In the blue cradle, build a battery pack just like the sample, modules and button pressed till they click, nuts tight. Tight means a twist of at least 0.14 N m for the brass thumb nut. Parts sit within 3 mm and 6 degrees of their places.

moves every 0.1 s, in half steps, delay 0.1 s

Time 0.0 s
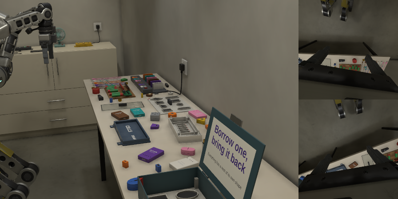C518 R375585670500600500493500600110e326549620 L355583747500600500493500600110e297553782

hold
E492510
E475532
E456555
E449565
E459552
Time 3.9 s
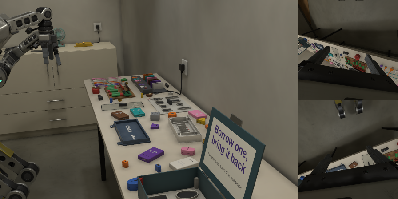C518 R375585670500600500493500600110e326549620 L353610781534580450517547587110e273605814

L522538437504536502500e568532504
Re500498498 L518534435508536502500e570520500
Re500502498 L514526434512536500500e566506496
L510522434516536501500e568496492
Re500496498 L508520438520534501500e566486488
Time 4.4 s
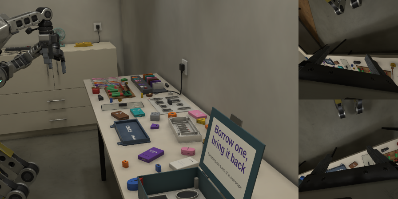C518 R375585670500600500493500600110e327549620 L358619764516584447545541579110e291612815

L506518446522532501500e558478486
L504512452524530499500e555470484
L501510460524530499500e551468482
L499510466524526499500e543466481
L499508472524522499500e537464481
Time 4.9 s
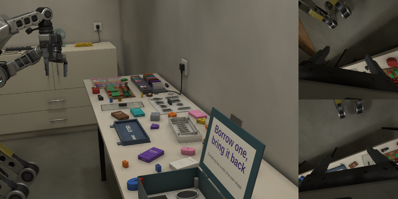C518 R375585670500600500493500600110e327549620 L360624750502593464568525569110e308606811

L497506478526520499500e531460481
L497504484524518499500e525460481
L498504490522516499500e521466483
L498502494520512499500e517468483
L498502496518510499500
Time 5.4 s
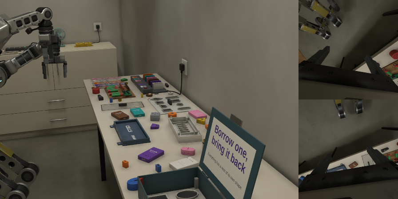C518 R375585670500600500493500600110e327549620 L359625746499599486579509560110e316596806

L498500498516508499500e508474486
L500500500514506498500
L500500500510504498500e502480492
L500500502506502498500
hold
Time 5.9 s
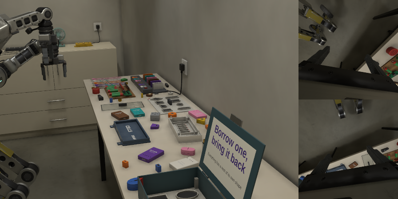C518 R375585670500600500493500600110e327549620 L359625745500600499583500556110e318589802

hold
hold
B502500493
B506500478
L502502498500502502500 B510500461
B514499447
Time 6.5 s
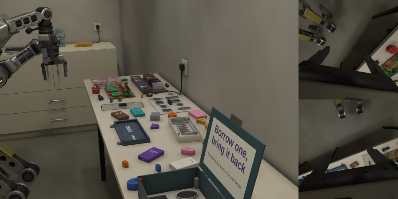C518 R375585667500600500496500600110e326549618 L361625743501600500584500554110e322589801

R500500498 L500500498 B517499438
B518499435
R500500498 B516499438
B514499447
B511500459
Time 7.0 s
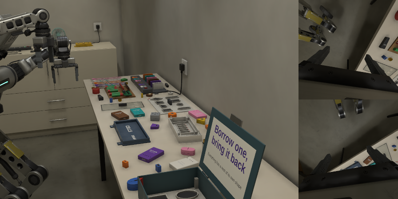C518 R378585645500600500519500598110e318549608 L381625722499600500594501533110e356589787

R501500502 B506500476
B504500490
R499498504 L499500503 B509500490
B521499477
R503502497 B534499462
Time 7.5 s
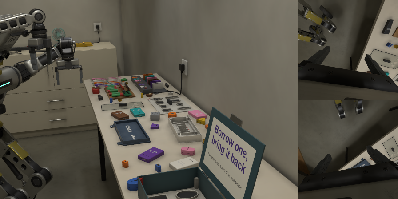C518 R378585635500600500528500596110e316549605 L388625712500600500597500524110e370589779

L502500495 B545498450
R501502497 B554497441
B560496434
B563496430
B563496429
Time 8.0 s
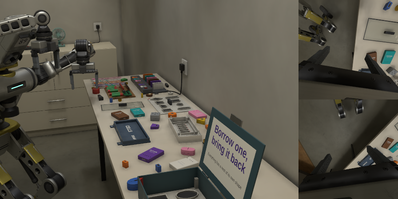C518 R392585606500600500548500588110e325549588 L419625678499600500600501502110e420589743

B560496432
B555497437
B548497446
B539498456
B528499469
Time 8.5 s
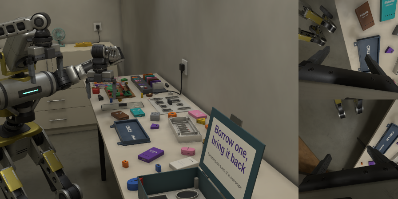C518 R399585572500600500567500574110e329549571 L442625636499600500598501479110e457589702

B515500482
R502498504 L500500506 B508500498
B513500517
B528501535
L504502499500498500500 B543502550
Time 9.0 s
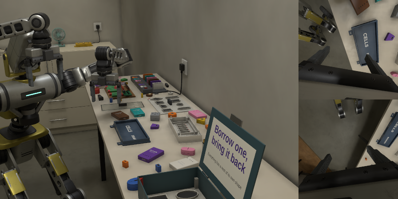C518 R402584566500600500569500572110e333549567 L447625629500600500597500476110e462589697

B551503558
B552503559
R500500503 B546502553
B535501540
B519501522
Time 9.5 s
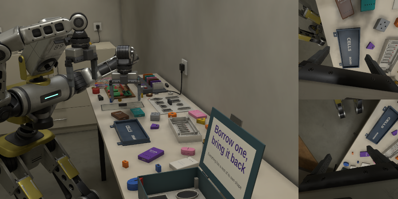C518 R439585563500600500553500585110e370549551 L470625634500600500600500497110e470589704

R496498500
L497498499
hold
hold
hold
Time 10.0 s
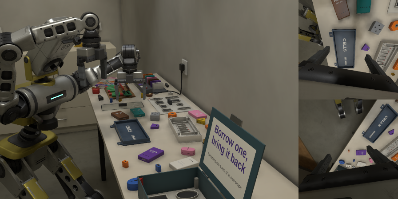C518 R445585564500600500550500587110e377549549 L473625636500600500600500501110e471589705

hold
L516504495
L536510490500498500500
L567518482500496500500
L593524475500494500500
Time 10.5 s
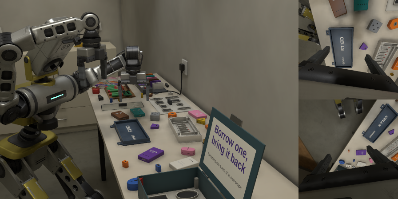C518 R445585564500600500550500587110e377549549 L479627634500600500600500502110e472589704

L609530470500492500500e520508457
L615532466499492498500e521506447
L618532467499492498500e521508440
L619532468499492498500e523510427
L618532467501494497500e519512417
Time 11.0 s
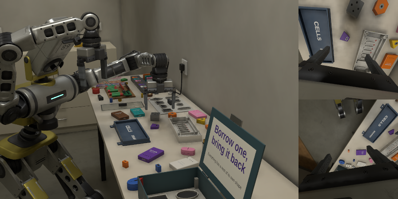C518 R445585564500600500550500587110e377549549 L509635626499600500600501509110e477592691

L612532468501494497500e516516408
L586536475499494498500
L559542485
L531532493
L511518495
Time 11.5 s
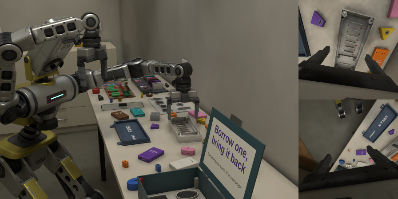C518 R445585564500600500550500587110e377549549 L532645620499600500599501513110e481597671

L502506499
L500502500
hold
hold
L501508497
L500518496
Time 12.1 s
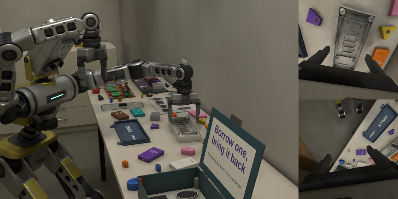C518 R445585564500600500550500587110e377549549 L532646619500600500599500513110e481598670

L501530497
L500536500
L500532500
L499522498
L500514500
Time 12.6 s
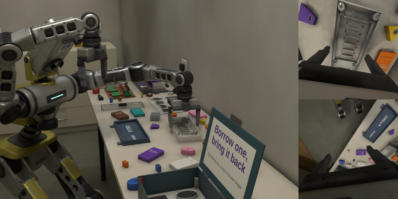C518 R445585564500600500550500587110e377549549 L532653619500600500599500513110e482602671

L500508500
hold
hold
hold
L500500500502500499475
hold
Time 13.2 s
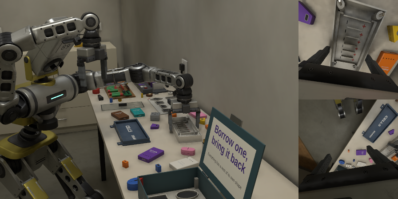C518 R445585564500600500550500587110e377549549 L532655619500600500599500513110e482603671

L500500500500500500500
hold
L500492500
L500478500
L494454499500498500500
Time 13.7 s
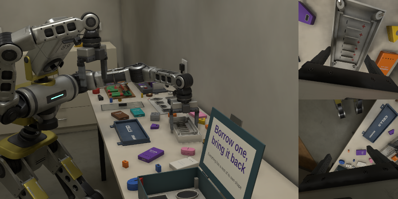C518 R445585564500600500550500587110e377549549 L532655619500600500599500513099e482603671

L484428501e491462508
L457430503500496500500e490458532
L422458506500492500500e492472559
L399486508500490500500e492486571
L389496507499490503500e490492567
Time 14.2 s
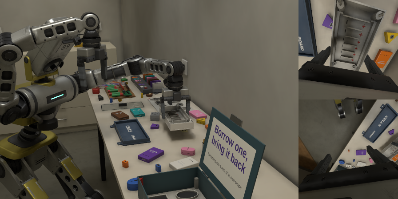C518 R445585564500600500550500587110e377549549 L520641620501600500598499518099e480595677

L394498507499490503500e490494553
L412500505501492502500e492496536
L437500504501494502500e493496523
L464502503
L485504502
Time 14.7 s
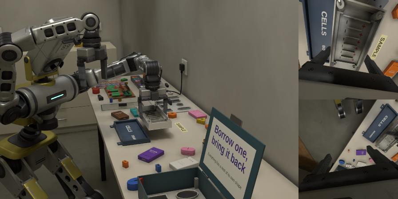C518 R445585564500600500550500587110e377549549 L497641621500600500597500525099e478593690

hold
L499500498
hold
hold
L487498498
L473498498
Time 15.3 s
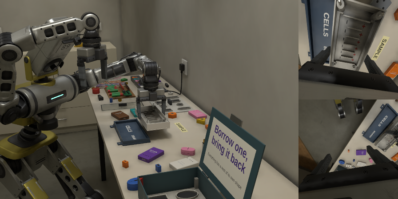C518 R445585564500600500550500587110e377549549 L496642621500600500597500525099e478593691

L449498494
L426500491
L407508490
L407520490
L439538493e502502496
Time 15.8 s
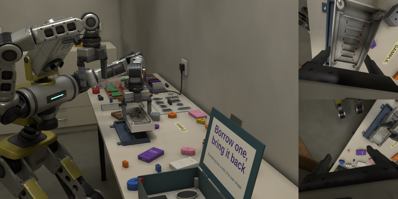C518 R445585564500600500550500587110e377549549 L477643619500600500597499525099e478593691

L476552496e504510500
L496546500
L498532501
L499520498
L499514498501500502500
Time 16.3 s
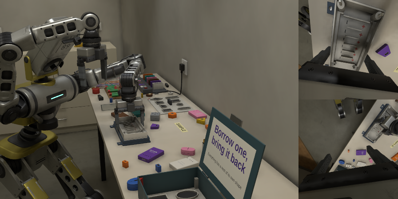C518 R445585564500600500550500587110e377549549 L472653619500600500597500525100e478595691

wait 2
L500498500500500500500
hold
L500498500
hold
L500500500500500500511
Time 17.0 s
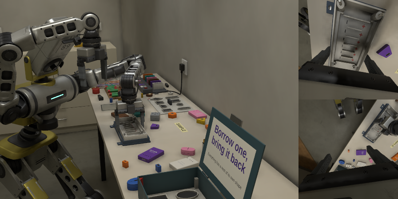C518 R445585564500600500550500587110e377549549 L472654619500600501597499525099e479595690

hold
hold
L500490500498500501500
L499476498
L500450500
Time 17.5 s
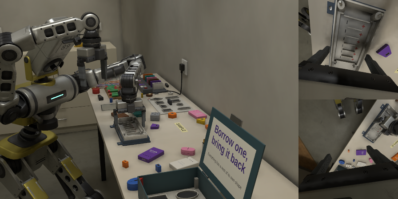C518 R445585564500600500550500587110e377549549 L472652619500600501597500525110e479595690

L498424501
L498420501
L500436500
L500460500500500500500
L500480500
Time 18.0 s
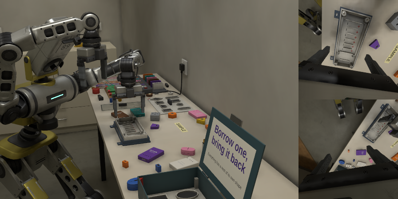C518 R445585564500600500550500587110e377549549 L472635619500600500597500526110e477589690

hold
Le497492502
L500500500
hold
hold
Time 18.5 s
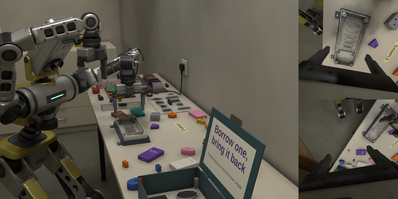C518 R445585564500600500550500587110e377549549 L472633619500600500597500525110e476587690

B500500506
B500500518
B500500533
R501500502 L501500502 B500500546
R501500502 B500500557
R501500502 B499500565
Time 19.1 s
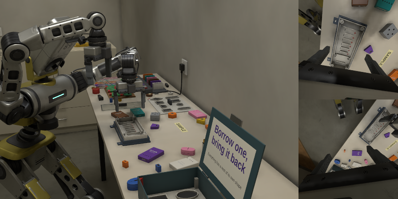C518 R451585571500600500542500591110e384549550 L473633628500600500594500534110e470587699

R501500502 L499500503 B499500570
B500500572
L500500500 B500500571
B500500567
B500500559
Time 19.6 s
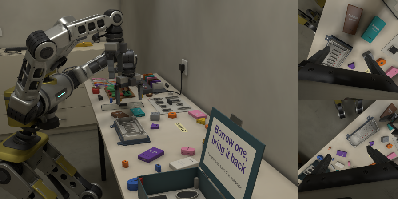C518 R464585594500600500517500599110e405549557 L470633655500600500582500557110e449587724

B500500548
B499500535
L500500498 B499500521
R500500498
R500500496 L502500498
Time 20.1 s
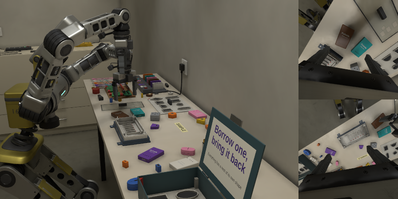C518 R468585610500600500500500600110e417549563 L464633671500600500571500570110e433587735

hold
hold
hold
L499502516500488500500
L499504536500474500500
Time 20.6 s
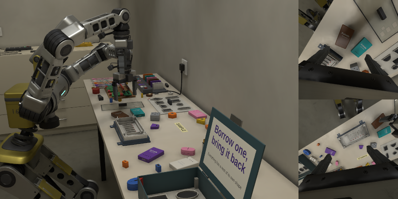C518 R468585610500600500501500600110e416549563 L464633671500600500571500570110e433587735

L499506568500452500500
L498508594500430500500
L496510614500418500500
L497512620500412500468e422530559
L495514624502410500500
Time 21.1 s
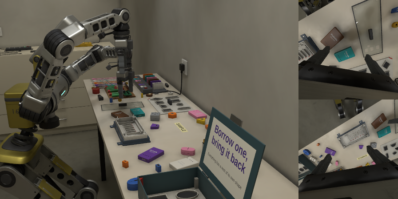C518 R468585610500600500501500600110e416549563 L464635691500600500528500596110e421593747

L497512622502410500500
L497512624500410500500
L497512624500410500500
L495512622502408500500
L489512621502408500500
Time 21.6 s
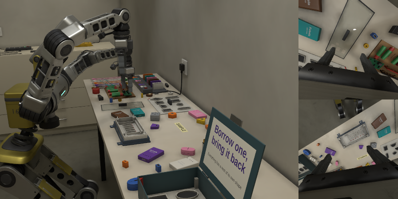C518 R468585610500600500501500600110e416549563 L463639725500600499446501584078e401603758

L470512611502408500500
L450512600500406500500
L425512587500406500500
L411514571502412500500e424554499
L428522549502434500500
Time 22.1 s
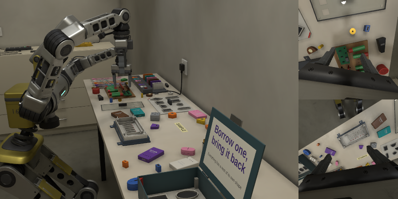C518 R468585610500600500501500600110e416549563 L452642754500600499401500511078e385613761

L455532528500460500500
L478526513500482502500
L494514502
L500506498
hold
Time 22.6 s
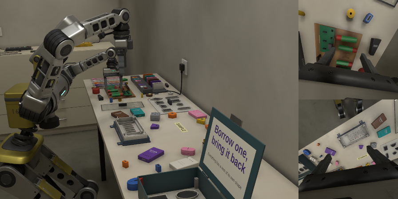C518 R468585610500600500501500600110e416549563 L440648761500600500403500476078e374621761

hold
L502500500
L502502500
L502510502500498500500
L502520504500496500500
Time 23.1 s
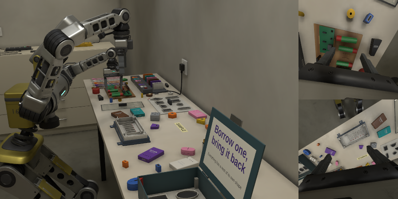C518 R468585610500600500501500600110e416549563 L441649761500600500403500476078e374621761

L502524502
L500522500
L500516500
L500510500
hold
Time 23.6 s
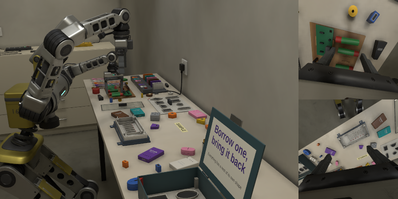C518 R468585610500600500501500600110e416549563 L441654762500600500403500475078e373622760

hold
hold
L500500500500500500472
hold
hold
hold
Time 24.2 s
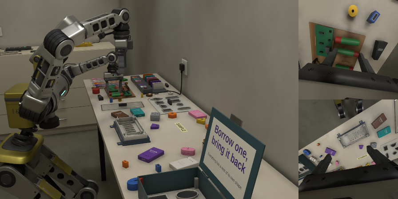C518 R468585610500600500501500600110e416549563 L441654761500600500403500475064e372622760

L500492500
L500478500
L500462500
L500450500
L500454500
L500472500
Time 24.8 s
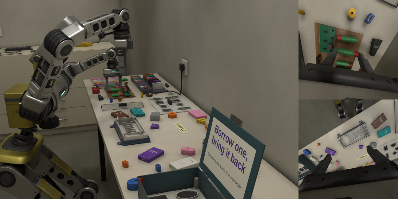C518 R468585610500600500501500600110e416549563 L441647762500600500403500474064e374620761

L500488500
hold
hold
hold
Le496494500
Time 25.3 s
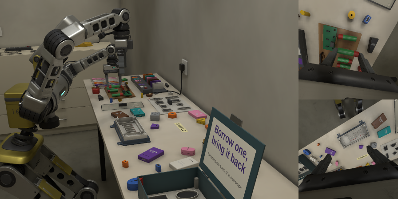C518 R468585610500600500501500600110e416549563 L441643762500600500403500475064e376619761

hold
L500500500e494486502
Le492480502
hold
Re500500500 Le494484500
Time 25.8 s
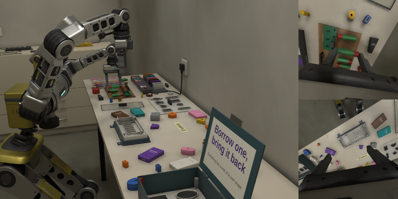C518 R468585610500600500501500600110e416549563 L441643762500600500403500475064e374616761

hold
Re500500500 Le492482498
hold
Re500500500 Le494482498
Le492476496
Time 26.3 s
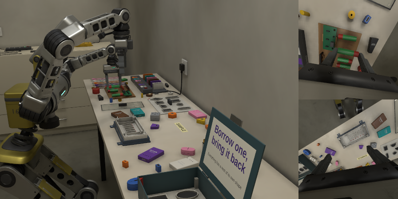C518 R468585610500600500501500600110e416549563 L441643762500600500403500475064e373612761

hold
Le496484498
Le492474496
Le492474496
Le496476496
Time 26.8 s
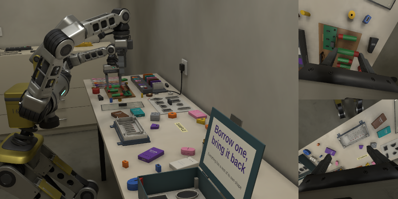C518 R468585610500600500501500600110e416549563 L441643762500600500403500475064e371607760

Le492468494
Le494468494
Le494466492
Le494460490
hold
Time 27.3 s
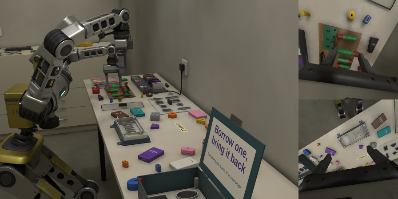C518 R468585610500600500501500600110e416549563 L441643762500600500403500475064e370599759

Le498486496
hold
hold
hold
R506510488500504500500e507506486 L498486494500504500500
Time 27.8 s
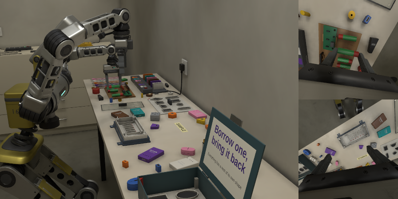C518 R468585610500600500501500600110e416549563 L441643762500600500403500475064e369595758

R513522471500510500500e513514467 L493474480500512500500
R524538445500520500500e512520452 L484480443500532500500
R531554427500528500500e516530435 L472492407500554500500
R537564413500534500500 L470498387500568500500
R540568406500536500460e513544429 L473500377498572500500
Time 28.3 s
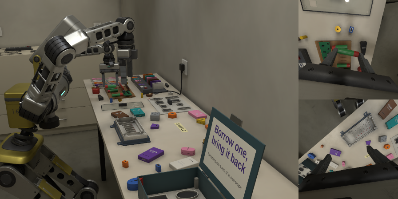C518 R474595597500600500518500598110e419553553 L436639747500600501400500504064e366593757

R540570404500536500460 L485500374498574502500
R539568408500534500460 L499500378500574502500
R528548435500526500460e508536458 L507500410498554500500
R517528461498516500469e509528472 L510502448498532500500
R511518474498510498500 L511502466498522500500
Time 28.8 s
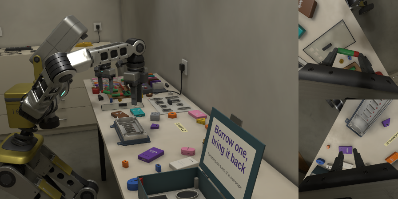C518 R483611575499600501545500589028e422564537 L435639718500600500420500559064e378603761

R511518476500508500500 L511502468498520500500e570562501
R511518474500508500500e502504496 L511500466500518500500e564544494
R511518474500510500500e500510492 L511498466500520500500e556522492
R511518474500510500500e503518486 L511498468500520500500e550508490
R518532457500516500500e509532476 L518500445500532500500e573506481
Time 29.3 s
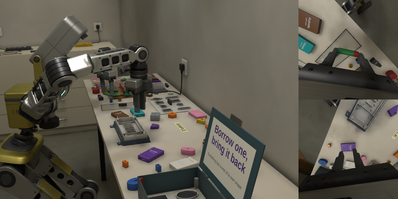C518 R486616568500600500553500585028e423568534 L438639709500600500432500574064e396616760

R531550433500526500500e511546468 L533500413500554500500e613502464
R539566412500534500500e513554465 L544500388500568500500e634492443
R540570404500536500500e511550472 L545500380500570500500e625474431
R540570404500536498500e513554475 L543500380498572500500e607456426
R540570404500536498500 L543498380498572500500e591442418
